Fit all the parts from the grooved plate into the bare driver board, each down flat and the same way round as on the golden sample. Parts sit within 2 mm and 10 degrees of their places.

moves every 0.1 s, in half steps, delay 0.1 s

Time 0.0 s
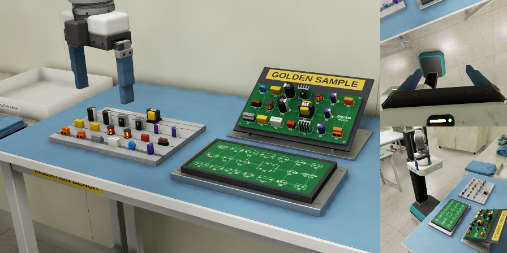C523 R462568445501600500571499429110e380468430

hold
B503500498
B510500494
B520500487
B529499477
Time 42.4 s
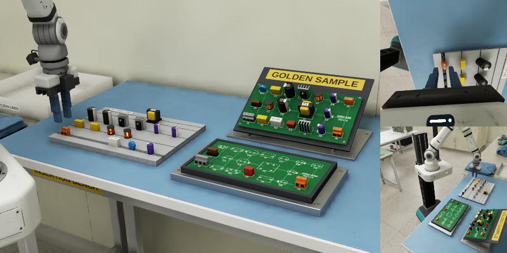C523 R410624563500600500551500586025e402488513

R503524500
R500536500
R500538500
R500532500
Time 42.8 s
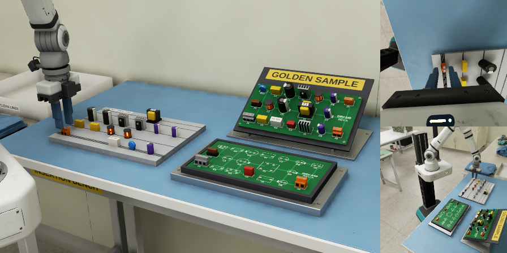C523 R411630563500600500551500586025e403490517

R500520500
R500510500
hold
hold
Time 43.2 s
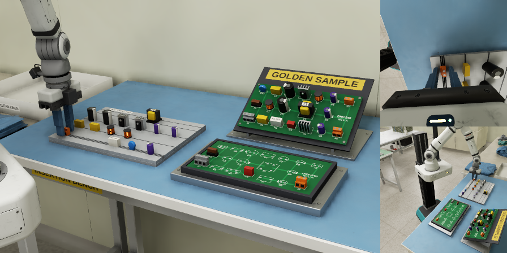C523 R411634563500600500551500586025e404493520

R500500500500500500475
hold
hold
R498498499
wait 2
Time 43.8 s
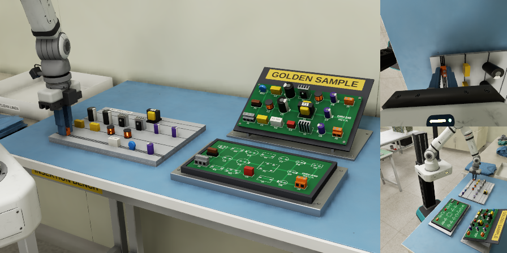C523 R411634563500600500551500586014e404493520

hold
hold
R500488500
R500472500
R504450498500502500500
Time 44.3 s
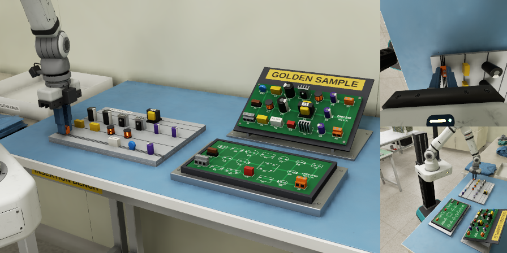C523 R411632563500600500551500586013e404493519

R509436495500506500500
R537436483498518499500
R568446470498532499500
R591466460500542500500
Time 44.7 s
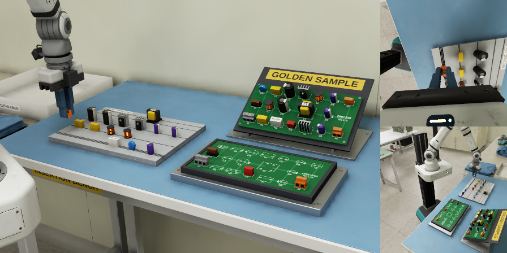C523 R416620561500600500559500581013e404486510

R598484456500548500500
R598494456498552499500
R599498457498554499500
R601498455498558499500
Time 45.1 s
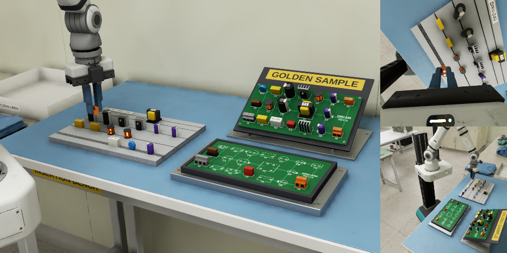C523 R437616552500600500584500554013e413482502

R602498454500560500500
R601498455498562499500
R601498455498564499500
R601498455498566499500
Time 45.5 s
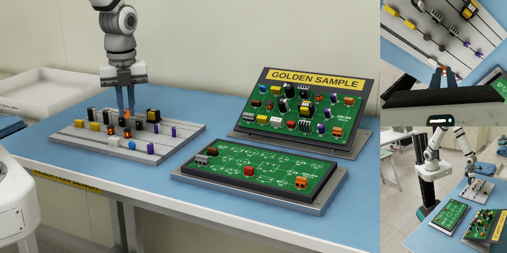C523 R458616542499600500599501512013e424483497

R601498455500568497500
R601498455500568497500
R598498456498568499500
R599498457498570499500
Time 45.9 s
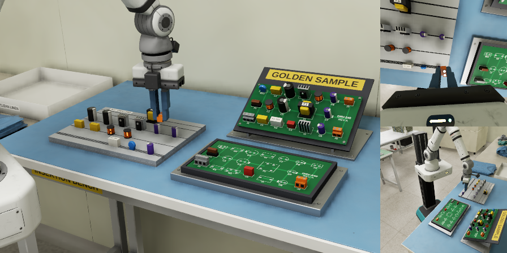C523 R480615533500600500592500462013e435485493

R601498455500570500500
R599498454500568500500
R599496454498568499500
R601496455498566499500
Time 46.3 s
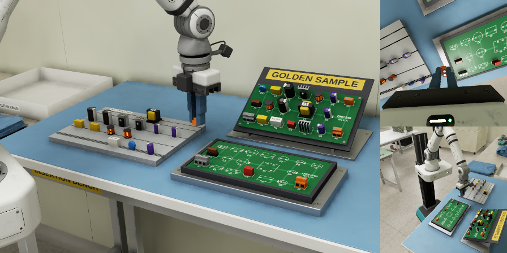C523 R501615523499600500561501421013e446490488

R599498457498566499500
R599498454498564499500
R599498454500562497500
R598498456501560498500
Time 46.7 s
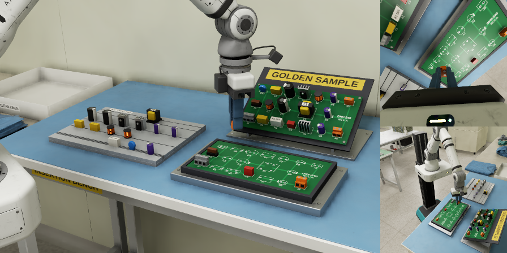C523 R523614514499600500517500401013e457496483

R599498457500558500500
R601498455498554499500
R598500456498550499500
R594510457498546499500
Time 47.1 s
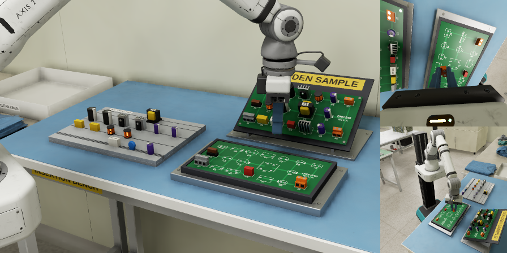C523 R544614504499600500475500403013e468506479

R588522461501542498500
R565538470501530498500
R538548482498520499500
R515542494498510499500
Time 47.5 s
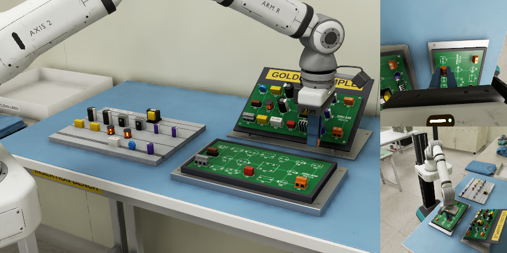C523 R561620497499600500450500413013e479521475

R504528498
R498512499
hold
hold
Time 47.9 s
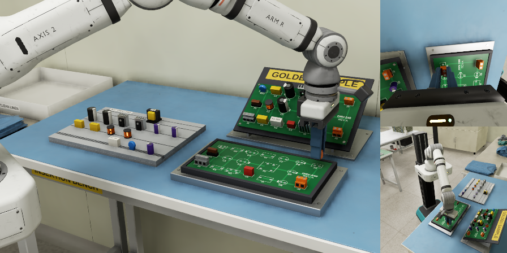C523 R562625496500600500447500415013e481526475

R500500500
hold
R500508500
R502514501
R500518503
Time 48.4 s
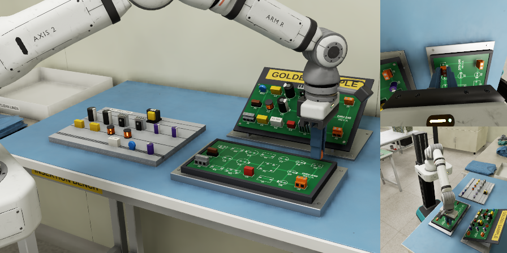C523 R562626496500600500448500415013e481527475

R499514502
R498508499
R498504499
hold
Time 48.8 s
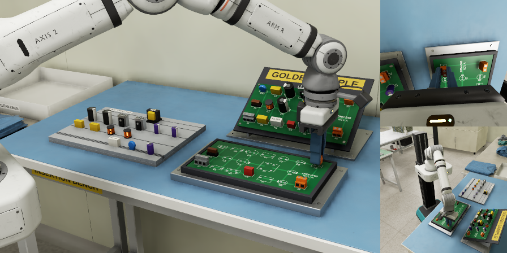C523 R562629497500600500448500415013e482528475

R500502500
R500504500
R500508500
hold
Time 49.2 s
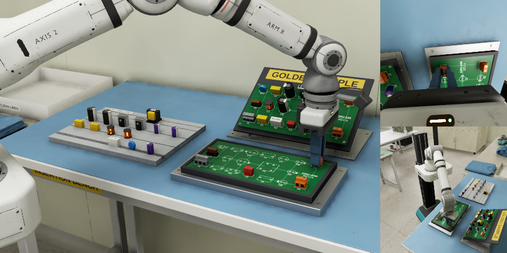C523 R562630497500600500448500415013e482529475

hold
hold
R500500500500500500510
R500500500500500500509
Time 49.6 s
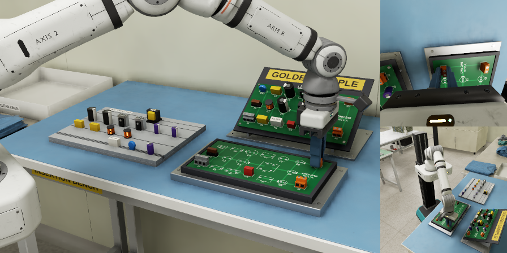C523 R562630497500600500448500415013e482529475

hold
hold
R500492500
R500480500
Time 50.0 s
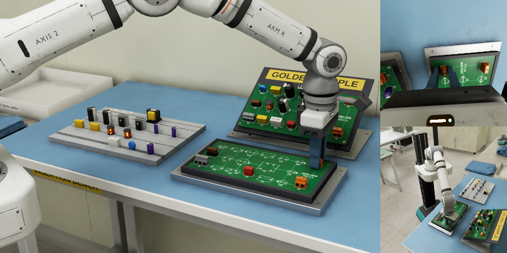C523 R562630497500600500448500415022e482529475

R494464501
R483450505
R462448515
R431460529
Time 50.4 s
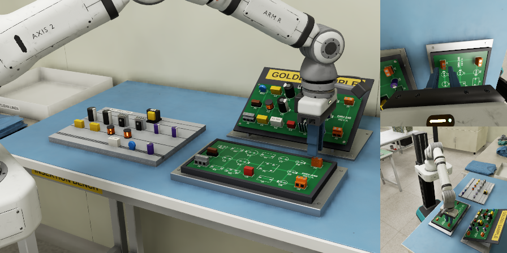C523 R560622497500600500448500415022e480524475

R410476538
R402488539
R402496539
R402500539
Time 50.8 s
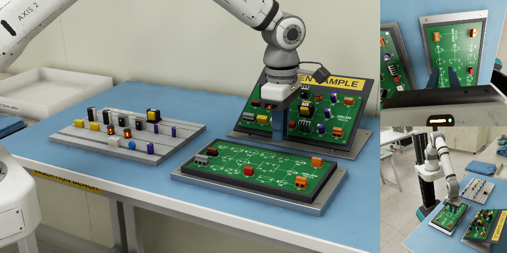C523 R541618505500600500448500415022e470509478

R400500540
R399500539
R399500539
R400500540
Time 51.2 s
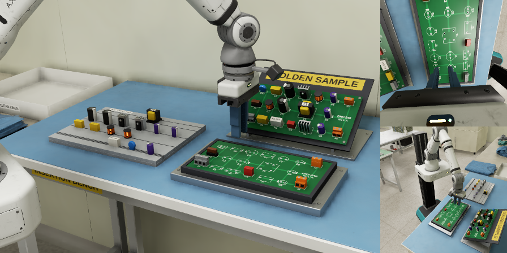C523 R519618514500600500448500415022e459498483

R400500540500498500503
R400500540
R400500540
R402500539
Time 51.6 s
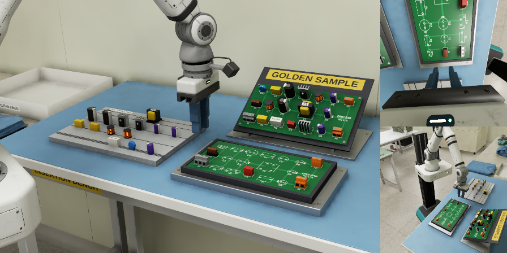C523 R498618522501600500448500414025e447491487

R402500539
R400500540
R400500540
R400502540
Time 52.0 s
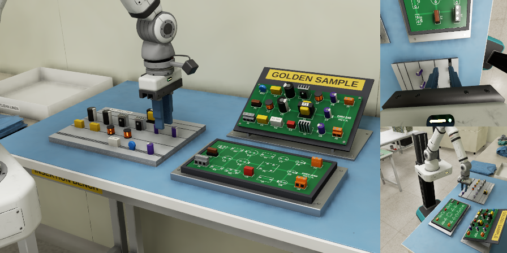C523 R476618531501600500448500414025e436486492

R402502539
R403506537
R413512535
R431518529
